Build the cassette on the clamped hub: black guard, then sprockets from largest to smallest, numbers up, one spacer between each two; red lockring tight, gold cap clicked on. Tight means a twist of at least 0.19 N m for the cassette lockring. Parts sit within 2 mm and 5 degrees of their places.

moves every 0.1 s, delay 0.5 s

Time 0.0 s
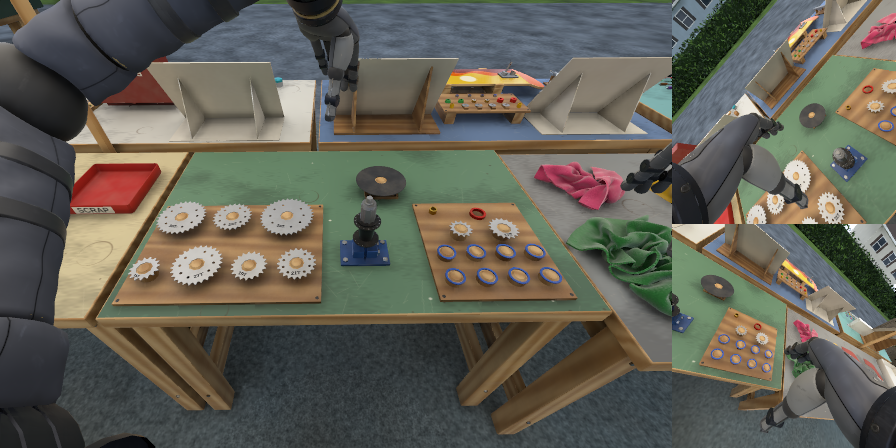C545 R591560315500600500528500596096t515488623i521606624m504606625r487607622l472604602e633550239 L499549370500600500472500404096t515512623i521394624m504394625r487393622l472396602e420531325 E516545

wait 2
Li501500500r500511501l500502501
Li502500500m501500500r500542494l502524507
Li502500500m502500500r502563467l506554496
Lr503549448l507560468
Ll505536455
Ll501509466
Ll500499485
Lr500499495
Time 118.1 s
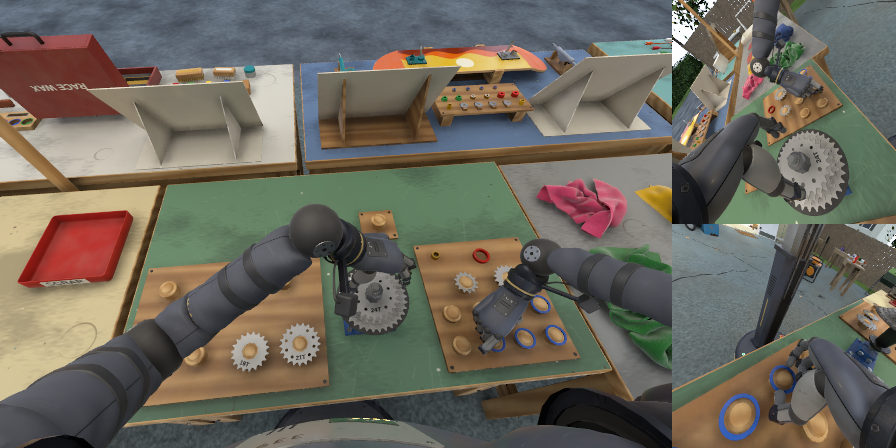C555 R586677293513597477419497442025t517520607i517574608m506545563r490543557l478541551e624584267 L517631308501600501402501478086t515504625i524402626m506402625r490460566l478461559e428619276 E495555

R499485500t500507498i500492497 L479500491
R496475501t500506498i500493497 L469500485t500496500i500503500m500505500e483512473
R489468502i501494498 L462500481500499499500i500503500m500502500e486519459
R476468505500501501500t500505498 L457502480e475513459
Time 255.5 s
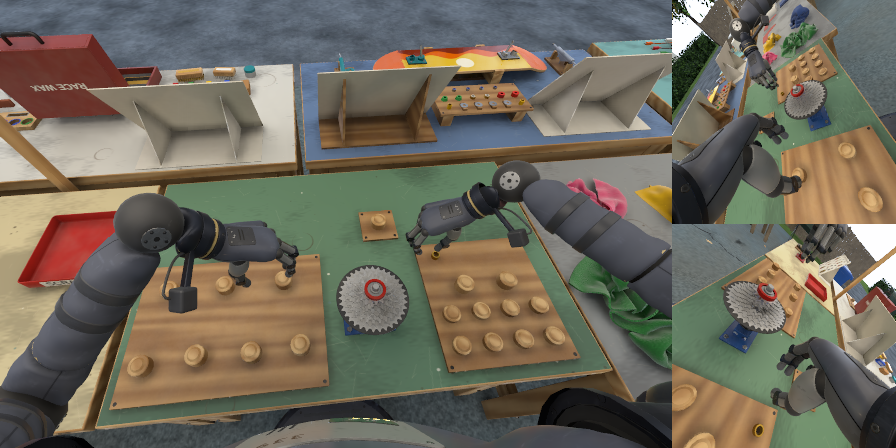C555 R552650339499600500400499491031t515524624i524570625m506570625r490540566l479539560e615592277 L466624308500600500407500464059t515491624i524416625m506416625r490459566l479461560e395616253 E495555

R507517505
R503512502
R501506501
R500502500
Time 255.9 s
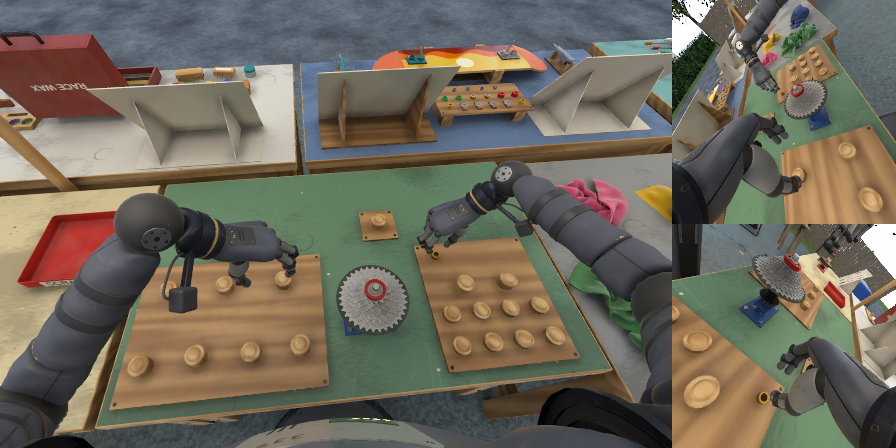C555 R562664347499600499404499473032t515523625i524570625m506570625r490540566l479539560e606596285 L466624308500600500407500464059t515491624i524416625m506416625r490459566l479461560e395616253 E495555

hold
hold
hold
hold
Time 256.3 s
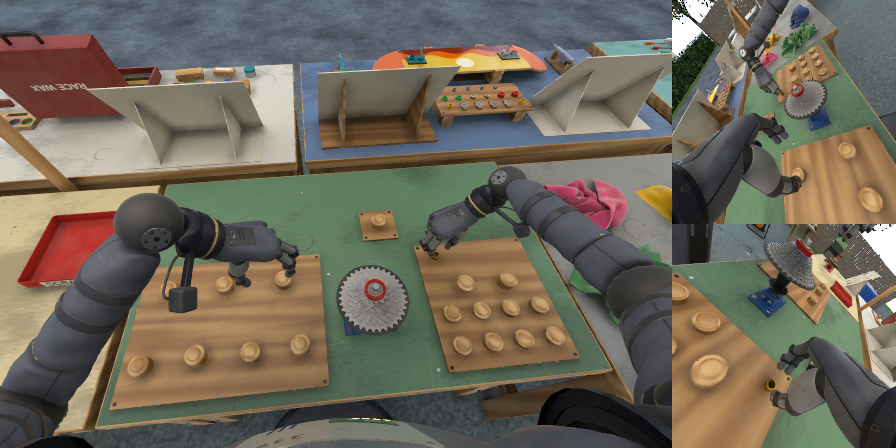C555 R564669348500600499404500473032t515523625i524570625m506570625r490540566l479539560e603598287 L466624308500600500407500464059t515491624i524416625m506416625r490459566l479461560e395616253 E495555

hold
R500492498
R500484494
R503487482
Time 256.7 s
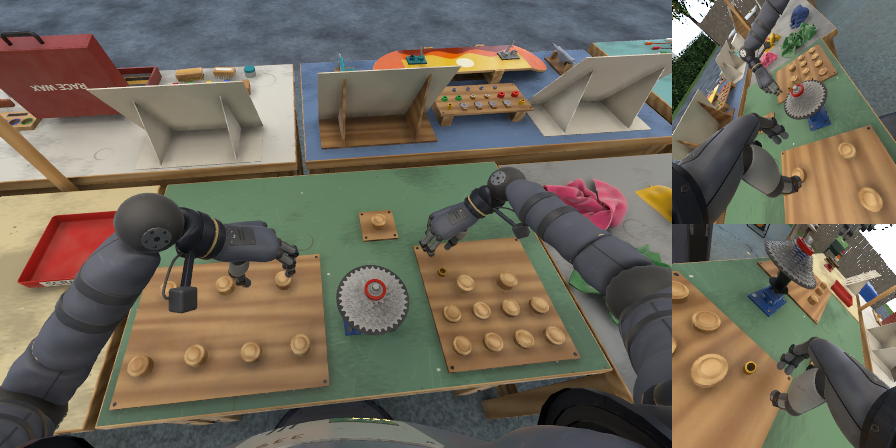C555 R564669348500600500404500473032t515523625i524570625m506570625r490540566l479539560e603598286 L466624308500600500407500464059t515491624i524416625m506416625r490459566l479461560e395616253 E495555

R505495471
R505503471
R504509477
R502511487
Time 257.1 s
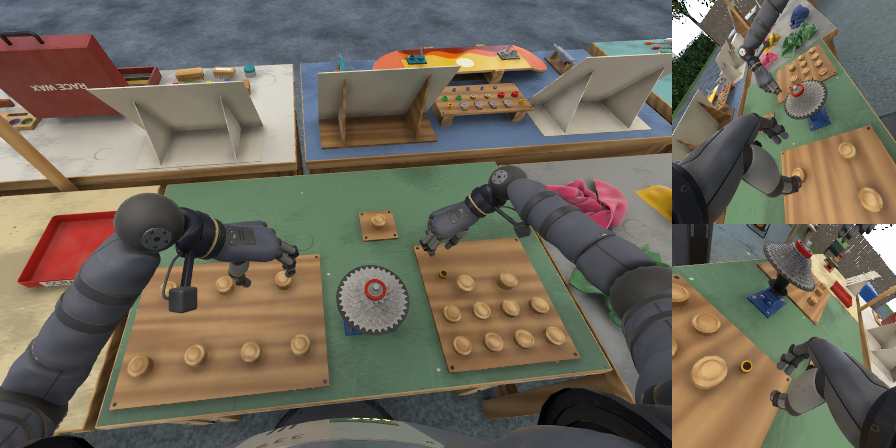C555 R564665347500600500404500473032t515523625i524570625m506570625r490540566l479539560e606597285 L466624308500600500407500464059t515491624i524416625m506416625r490459566l479461560e396616253 E495555

R501510496
R500506499
hold
R500500500
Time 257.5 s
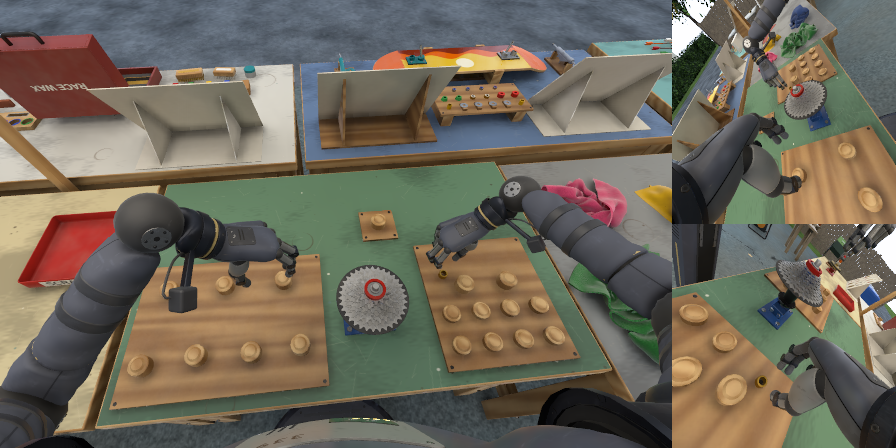C555 R565666336500600500404500473032t515523625i524570625m506570625r490540566l479539560e613595276 L466624308500600500407500464059t515491624i524416625m506416625r490459566l479461560e395616254 E495555

R500500500
R500501500
R500505500501500500500
R500510500
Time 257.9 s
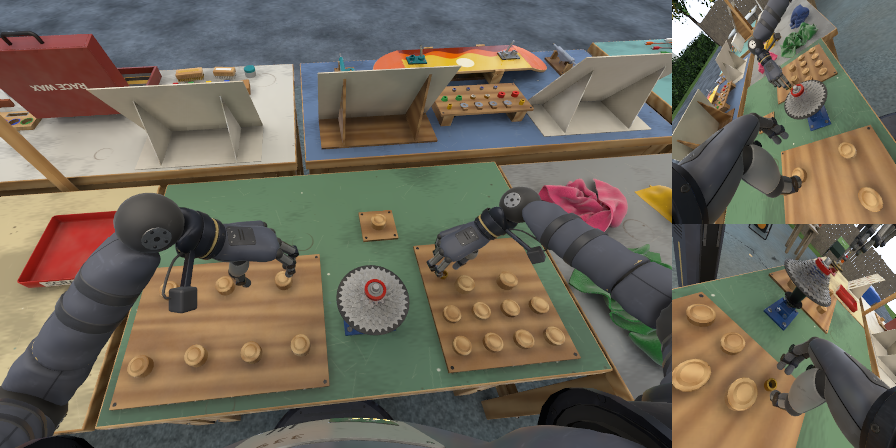C555 R566669334500600500404500473032t515523625i524570625m506570625r490540566l479539560e613596275 L466624308500600500407500464059t515491624i524416625m506416625r490459566l479461560e396616253 E495555

R500513501
R500514501
R500511500
R501507500
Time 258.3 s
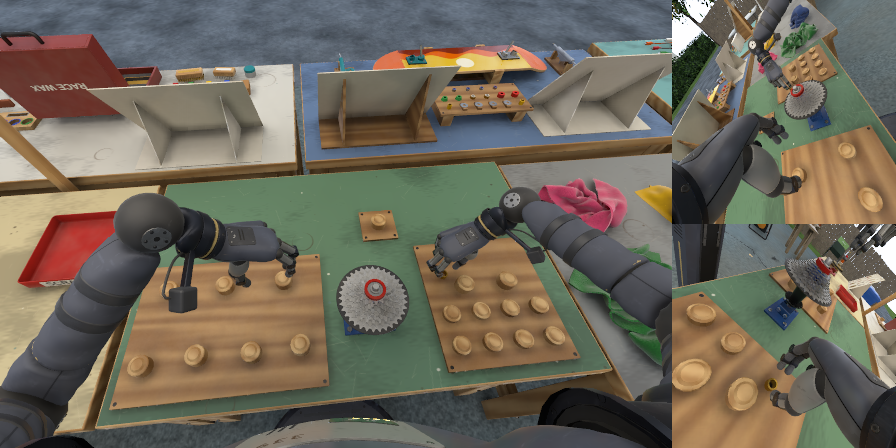C555 R566670334500600500404500473032t515523625i524570625m506570625r490540566l479539560e613597275 L466624308500600500407500464059t515491624i524416625m506416625r490459566l479461560e396616253 E495555

R500504500
hold
hold
Rt500505500i500497500m500497500
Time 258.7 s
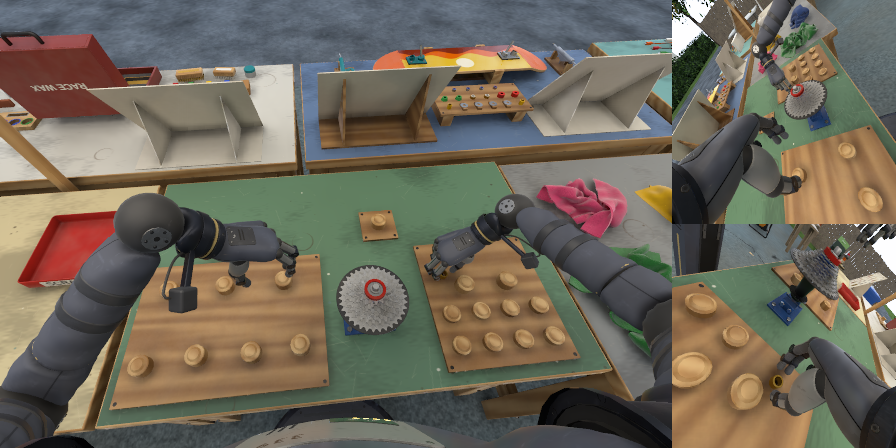C555 R566675335500600500404500473032t515523625i524570625m506570625r490540566l479539560e610599275 L466624308500600500407500464059t515491624i524416625m506416625r490459566l479461560e395616253 E495555

Rt500506500i500496500m500496500
Rt500506500i500496500m500496500
Rt500505500i500496500m500496500
Rt500504500i500496500m500496500
Rt500504500i500496500m500496500
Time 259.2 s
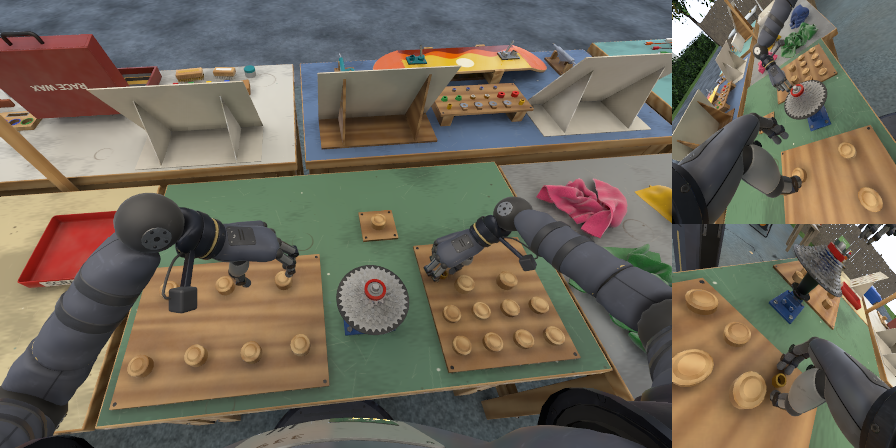C555 R566676335500600500404500473032t515523625i524570625m506570625r490540566l479539560e610600275 L466624308500600500407500464059t515491624i524416625m506416625r490459566l479461560e395616253 E495555

Rt500505500i500496500m500496500
Rt500500499i499500500m500496500
Rt500506498i499498499m500498499r500500499l500500499
Rt502517494i499493497m500494497r500500497l500500498
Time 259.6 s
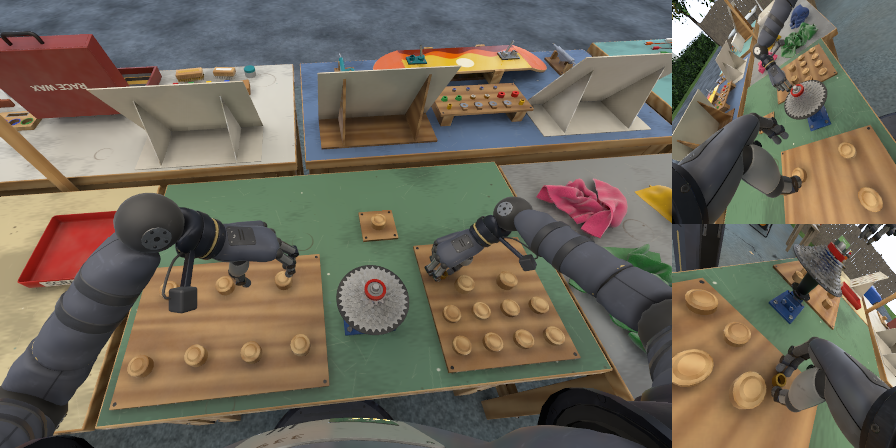C555 R566676335500600500404500473019t515530625i524565625m506565625r490540566l479539560e610600275 L466624308500600500407500464059t515491624i524416625m506416625r490459566l479461560e395616253 E495555

Rt503526490i499488496m500490495l501500497
Rt503528488i498486495m500488494r500500497
Rt503526489r500500497l501501497
Rr500500497
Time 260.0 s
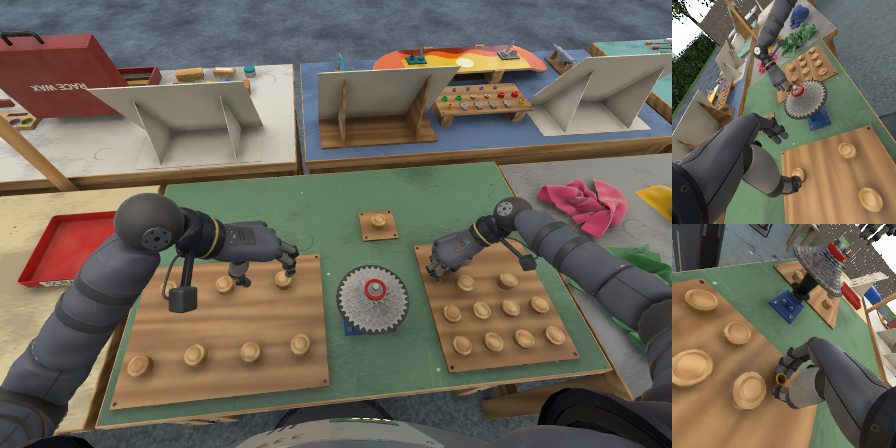C555 R566676335500600500404500473015t515532624i523563625m506561625r490540566l479539560e610600275 L466624308500600500407500464059t515491624i524416625m506416625r490459566l479461560e396616253 E495555

Rr500500497l500500498
Rr500500497l500500498
hold
Rr500501498l500501498
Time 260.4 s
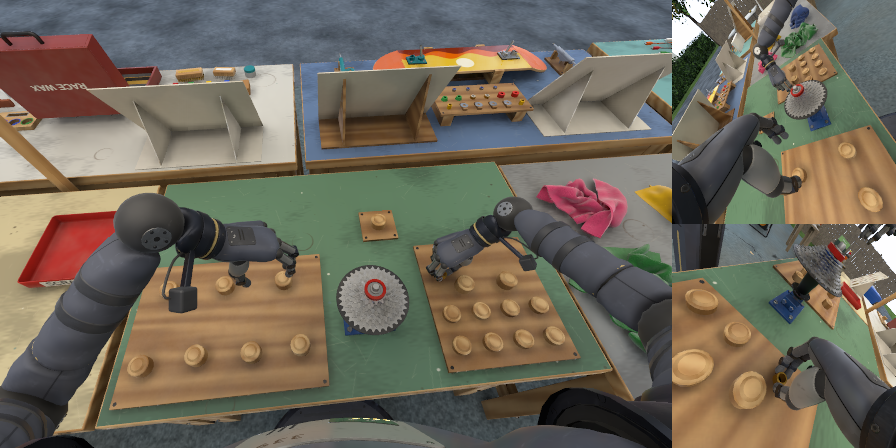C555 R566676335500600500404500473012t515535624i524562625m506561625r490540562l479539556e610600275 L466624308500600500407500464059t515491624i524416625m506416625r490459566l479461560e395616253 E495555

hold
R500498500
R500492500m499487494r499501499l500501498
R500485500
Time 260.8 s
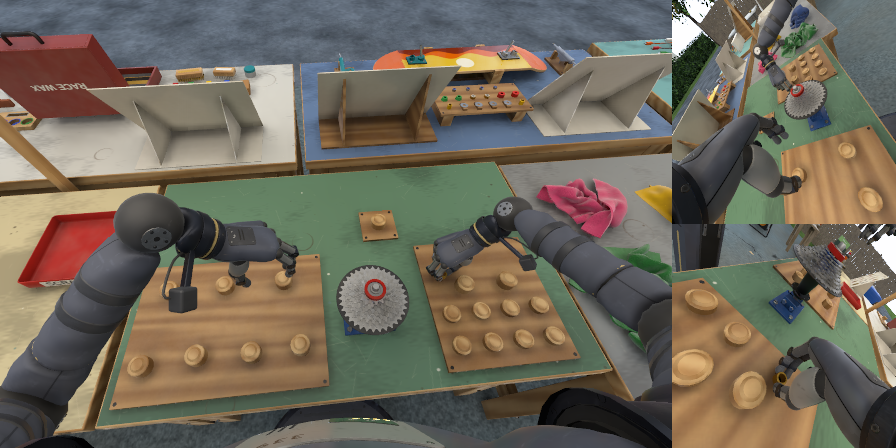C555 R566676335500600500404500473012t515535624i524562625m506561625r491540558l479540553e610600275 L466624308500600500407500464059t515491624i524416625m506416625r490459566l479461560e395616253 E495555

R499474499e511487499
R496464497500499501500r500501499e514483499
R486460492500497501500
R476461487500496501500
R470462485500496501500
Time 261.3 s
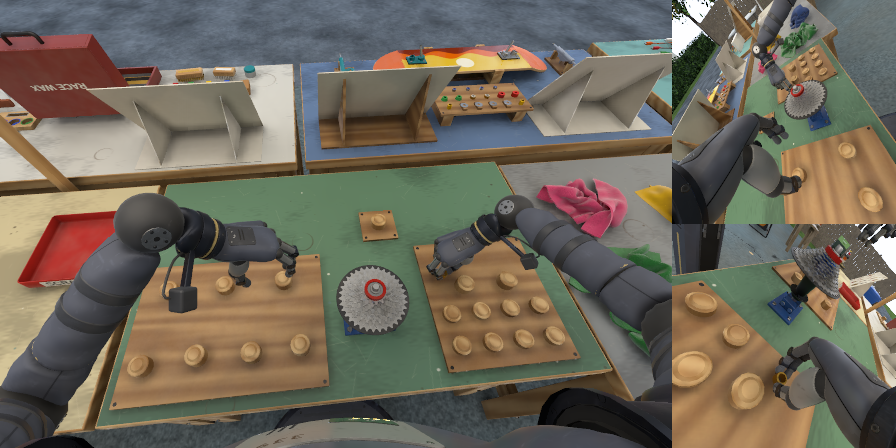C555 R566673335500600501404500473012t515535624i524562625m506561625r490541557l478541551e611598275 L466624308500600500407500464059t515491624i524416625m506416625r490459566l479461560e395616253 E495555

R468463484499497501500
R468464483499497501500
R468465483500496501500
R467466482500496502500
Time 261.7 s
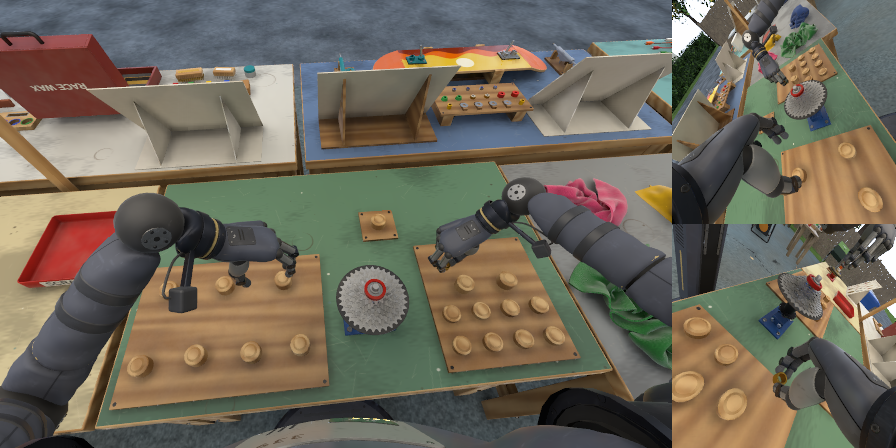C555 R560656331499600501405500469012t515535624i524562625m506561625r490542556l478542551e617592274 L466624308500600500407500464059t515491624i524416625m506416625r490459566l479461560e395616253 E495555

R465469481499497502500
R463478481499497501500
R462488480500496501500
R465495482500497501500
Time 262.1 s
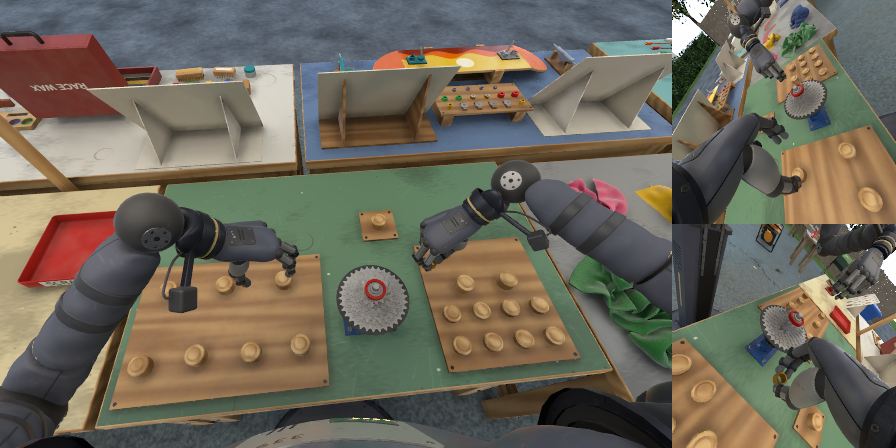C555 R544638323498600501407499463012t515535624i524562625m506561625r490542556l478542551e618589275 L466624308500600500407500464059t515491624i524416625m506416625r490459566l479461560e395616253 E495555

R470499484499498501500
R477501487500498501500
R483502491t502525490r500501499
R489505495
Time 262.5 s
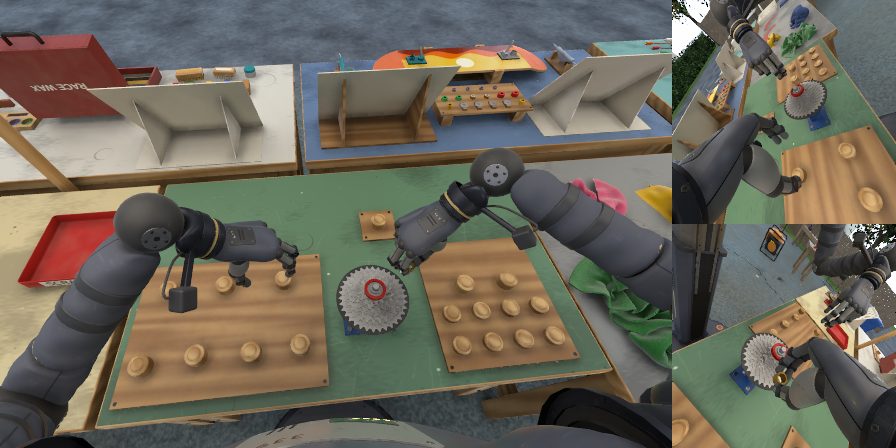C555 R529630315496600501409497459012t515535624i524562625m506561625r490542556l478542551e613592280 L466624308500600500407500464059t515491624i524416625m506416625r490459566l479461560e396616254 E495555

R495508497
hold
hold
R500500500
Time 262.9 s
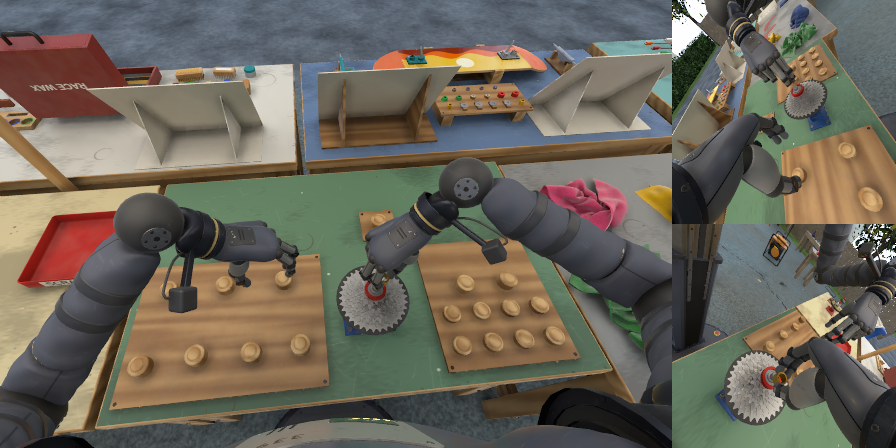C555 R518630309496600501410496456012t515535624i524562625m506561625r490543556l478542551e607596284 L466624308500600500407500464059t515491624i524416625m506416625r490459566l479461560e396616253 E495555

hold
hold
R500502500
R500504500499500499500
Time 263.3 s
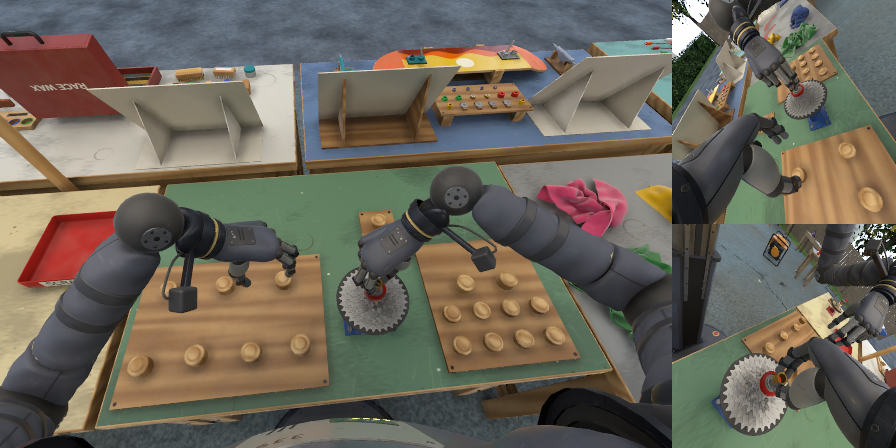C555 R517632309496600501410496456012t515535624i524562625m506561625r490543556l478542550e607597283 L466624308500600500407500464059t515491624i524416625m506416625r490459566l479461560e395616253 E495555

R500504500
R500504501
R500504501
R500504500
R500504500
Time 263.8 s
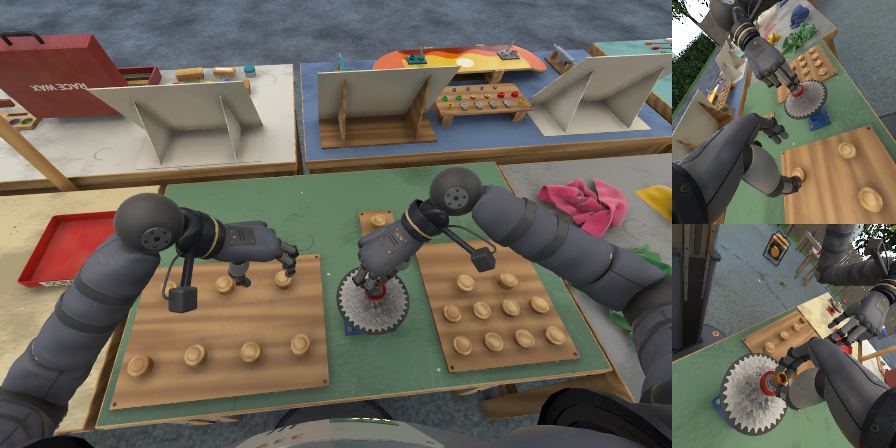C555 R517633309496600500410496456012t515535624i524562625m506561625r490543556l478542550e606598283 L466624308500600500407500464059t515491624i524416625m506416625r490459566l479461560e395616253 E495555

R500503500
R500503500
R500503500
R500504500
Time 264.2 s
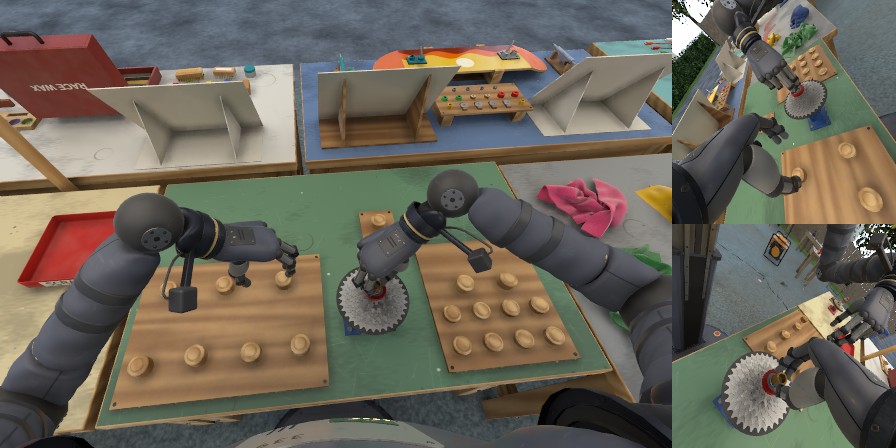C555 R517635309496600500410497457012t515535624i524562625m506561625r490543556l478542550e606598283 L466624308500600500407500464059t515491624i524416625m506416625r490459566l479461560e395616253 E495555

R500505500
R500505500
R500506500
hold
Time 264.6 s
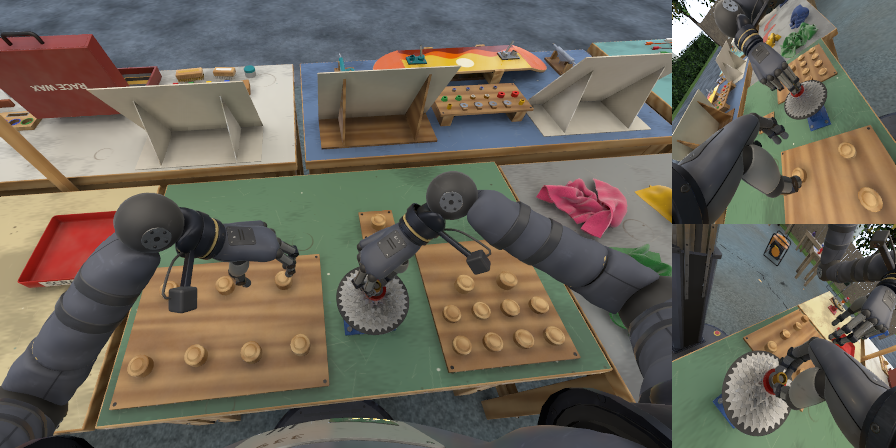C555 R517636309496600500410496456012t515535624i524562625m506561624r490543556l478542550e606598283 L466624308500600500407500464059t515491624i524416625m506416625r490459566l479461560e395616254 E495555

hold
R500503500
R500501500t503519493i499490497m500490496
Rt501507498i500497499m500497499
R500501500t500499500i500501500m500501500
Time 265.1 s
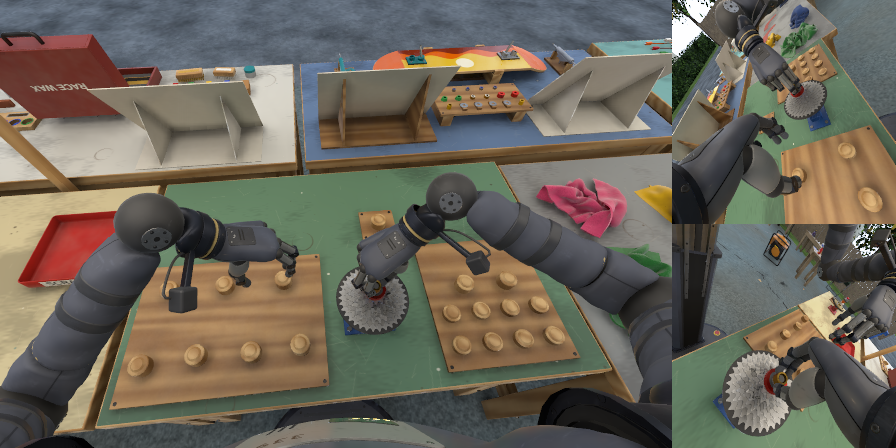C555 R517636309496600500410496456012t515535624i524561625m506561624r490543556l478542550e606598283 L466624308500600500407500464059t515491624i524416625m506416625r490459566l479461560e395616254 E495555

Rt500498500i499502500m500502500
Rt500497500i499503500m500503500
Rt500496500i500504500m500504500
Rt500492500i500507500m500507500r500498504l500499503
Ri500505500m500505500r500499503
Rr500498506l501498506
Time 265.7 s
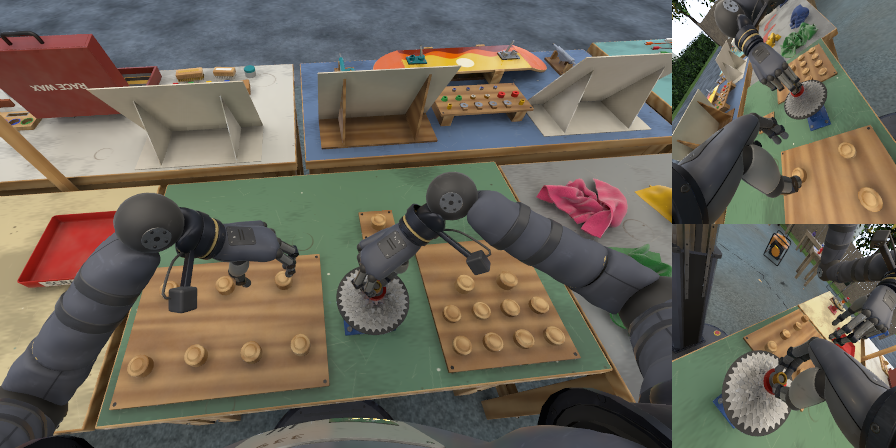C555 R517636309496600500410497456015t515533624i524563625m506562625r490543556l478542550e606598283 L466624308500600500407500464059t515491624i524416625m506416625r490459566l479461560e396616254 E495555

Rr500499504l500499503
R500500500
Rr500500502l500500502
R500499500t500495500i500505500m500505500r500500502
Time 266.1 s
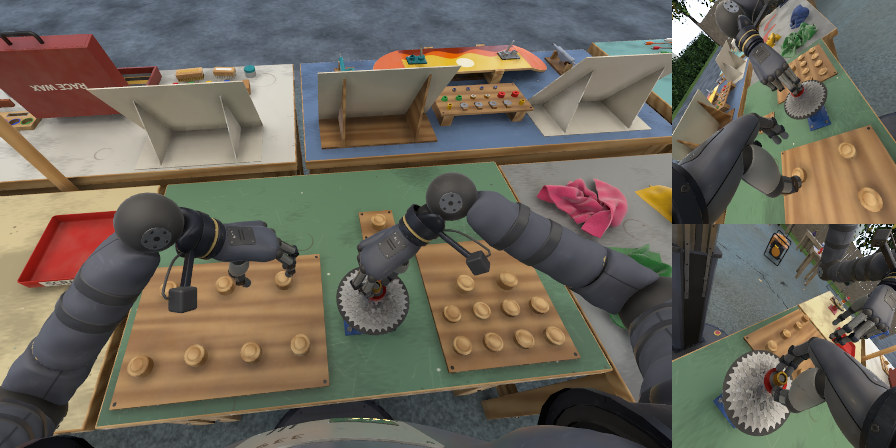C555 R517636309496600500410497456028t515526624i524569625m506568625r490542558l478541552e606598283 L466624308500600500407500464059t515491624i524416625m506416625r490459566l479461560e395616253 E495555

R502491500t500486500i500513500m500514500r500500502
R506484501i500513500r500500502l501500502
R519484504t500491500m500508500r500500502
R533487506500500499500
R544490508
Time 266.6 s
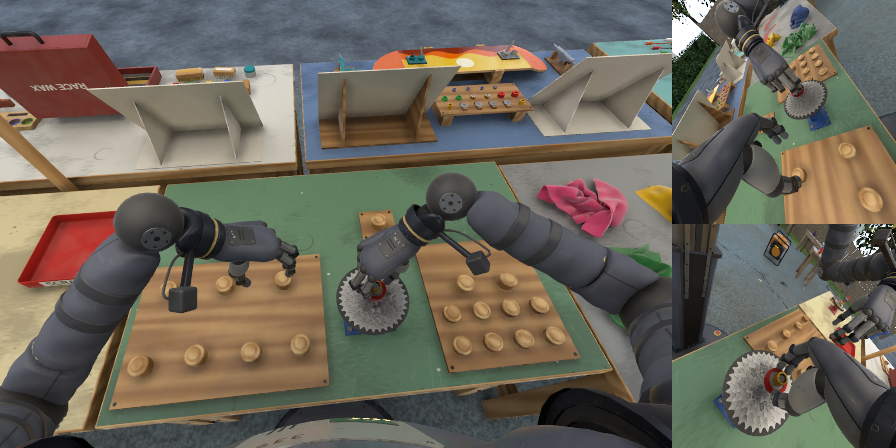C555 R517636309496600500410497456034t515523624i524572625m506571625r490540564l478539557e606598283 L466624308500600500407500464059t515491624i524416625m506416625r490459566l479461560e395616253 E495555

R549493509500501499500
R549494509
R548495509500501499500e522473482
R544495509500500498500
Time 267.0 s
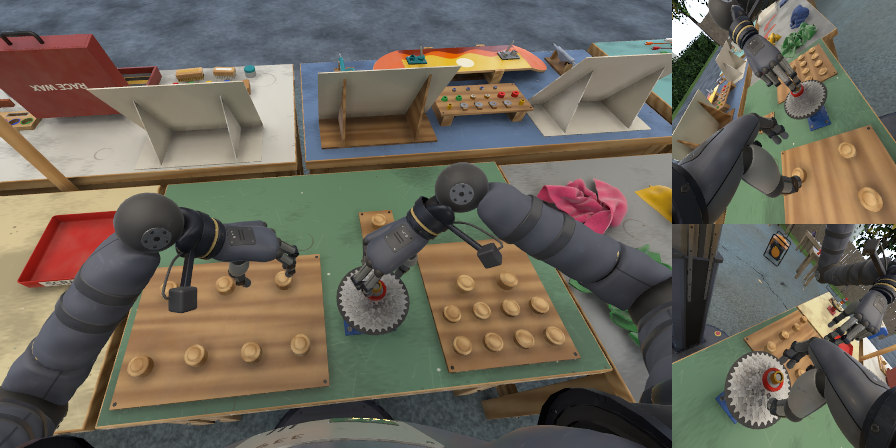C555 R523630310497600500410497457059t515510624i524584625m506584625r490540566l479539559e612593281 L466624308500600500407500464059t515491624i524416625m506416625r490459566l479461560e396616253 E495555

R540495508
R533496506
R526497505500501499500
R518498503
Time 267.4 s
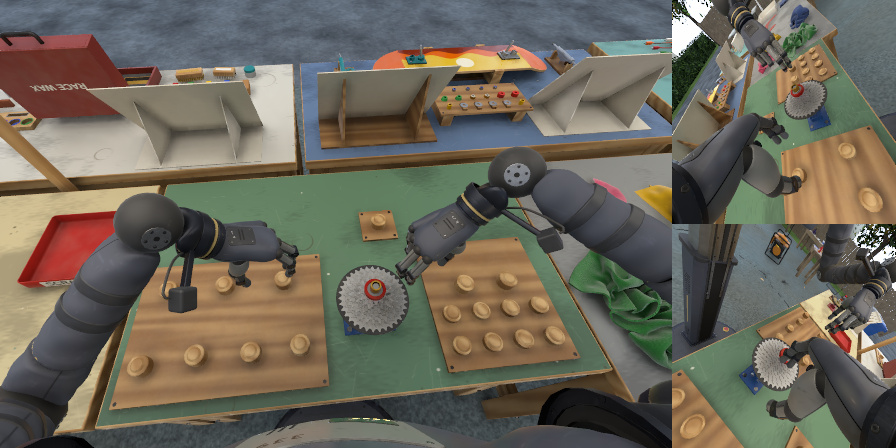C555 R547627315498600500409498458060t515509624i524584625m506584625r490540566l479539559e623582272 L466624308500600500407500464059t515491624i524416625m506416625r490459566l479461560e395616253 E495555

R512499502
R506500501
hold
hold
